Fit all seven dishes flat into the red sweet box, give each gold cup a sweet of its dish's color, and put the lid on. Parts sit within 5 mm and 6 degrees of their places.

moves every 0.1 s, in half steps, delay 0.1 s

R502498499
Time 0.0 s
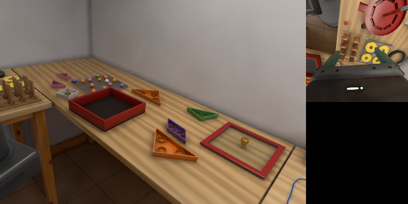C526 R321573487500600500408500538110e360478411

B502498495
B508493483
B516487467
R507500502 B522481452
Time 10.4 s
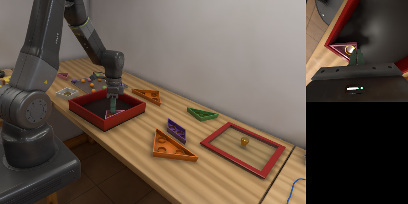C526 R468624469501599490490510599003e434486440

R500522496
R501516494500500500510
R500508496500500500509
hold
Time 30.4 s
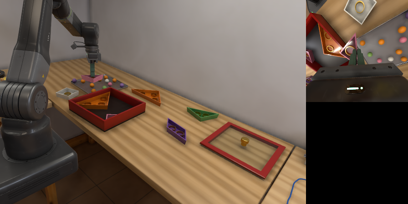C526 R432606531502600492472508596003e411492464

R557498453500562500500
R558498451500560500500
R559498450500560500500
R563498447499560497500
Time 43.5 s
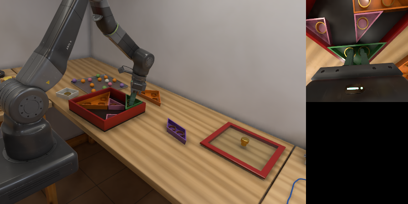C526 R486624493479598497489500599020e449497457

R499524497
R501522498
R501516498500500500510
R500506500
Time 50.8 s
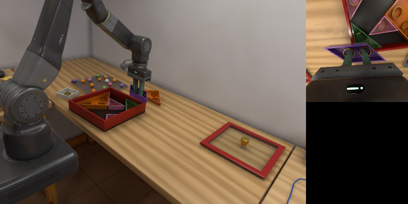C526 R492609492501600500426500567027e440489447

R405504573501492503500
R411508567499494502500
R430518553500496500500
R449528537
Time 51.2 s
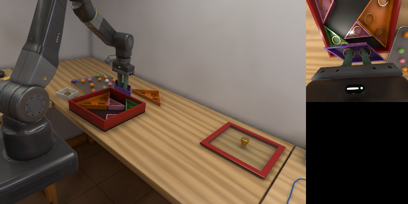C526 R472610508500600499423501563027e431489453

R473530521
R489522507
R498510499
hold
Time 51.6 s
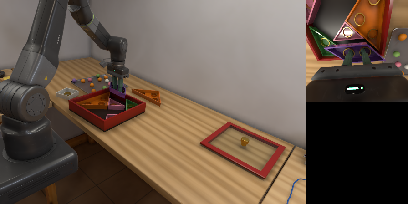C526 R467616512500600499422501563027e429492459

hold
hold
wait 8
R502508497
R502520497
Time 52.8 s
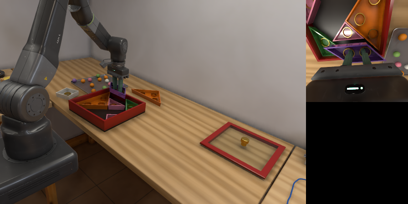C526 R467616512500600500422500563027e429492459

R502530497
R499532497
R499528497
R498524499
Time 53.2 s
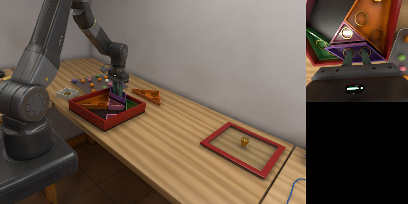C526 R468623512500600500422500563027e431494463

R499526497
R499524497
R499520497
R500516500501498498510
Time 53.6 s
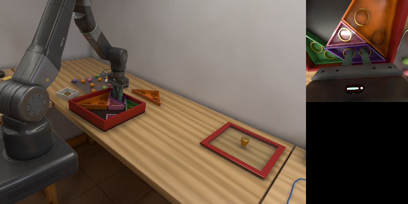C526 R468629512500600500422500563027e432497466

R500508500
R499502497
hold
hold
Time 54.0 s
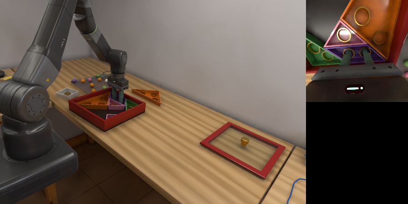C526 R468631512501600500422501562037e433498468

hold
R499486497
R499472497
R498452499
R503436502
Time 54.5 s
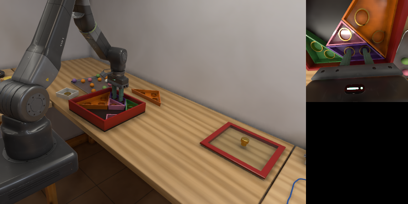C526 R468627512501600500422501562037e432497466

R521426511501502503500
R544428525499504502540
R571452541500506500540
R590476556500508500540
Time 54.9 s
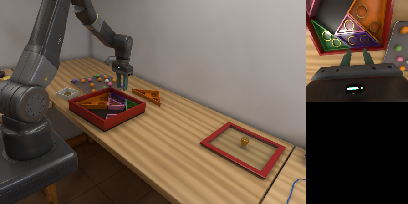C526 R474612516500600500423500564037e431493460

R599494561500508500540
R598504558500508500532
R588522552500508500500
R574540544500506500500
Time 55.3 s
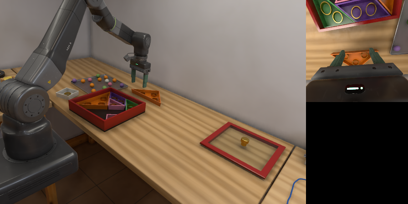C526 R496611529499600500427500569077e443503468

R548552529
R525554513503502499500
R510540504
R503524499501500498500
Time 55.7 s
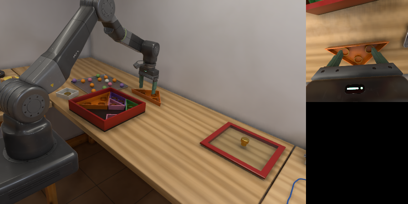C526 R506623535499600500429499571090e452515476

R498510499
hold
hold
hold
hold
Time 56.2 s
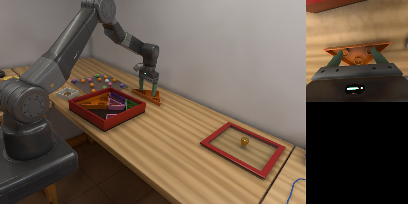C526 R506625535500600500429500570090e452516478

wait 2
R507502507500496500500
R514508511500494500500
R513520510
R505530503
R500530500
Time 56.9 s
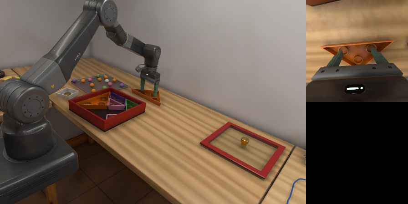C526 R508627537500600500427500569090e454520479

R499522497
R499512497
hold
hold
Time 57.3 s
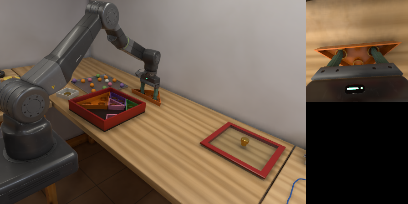C526 R508633537500600500427500569090e455522481

R498496499501500498485
hold
R498498499500500500500
hold
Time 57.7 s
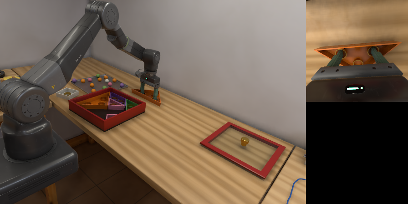C526 R508632537500600500427500569090e455522481

hold
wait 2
R501488498
R501472498
R499446497
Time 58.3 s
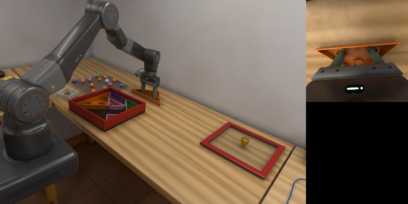C526 R508632537500600500427500569077e455522481

R496428495
R486414484
R471414468500498500500
R446436443
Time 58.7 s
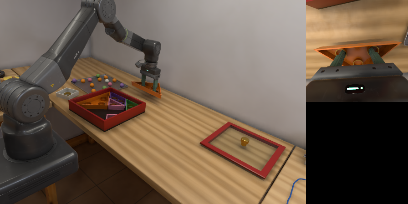C526 R507618536500600500427500569077e451514476

R426464421500498500500
R419484410500496500500
R418494409
R415498410499496502500
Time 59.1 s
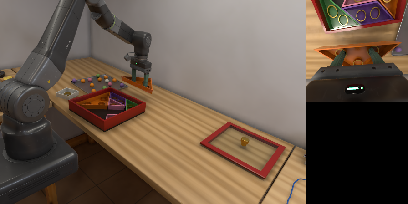C526 R492609521500600500426500567077e441498463

R416496408
R416496408500498500500
R416498408500496500500
R416498408
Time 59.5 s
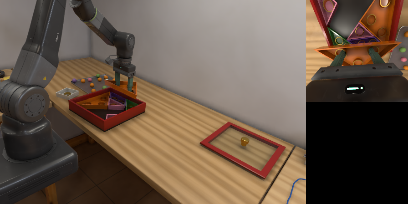C526 R473609501500600500424500565077e430487449

R417498411499496502500
R419502414
R427508420
R443520436
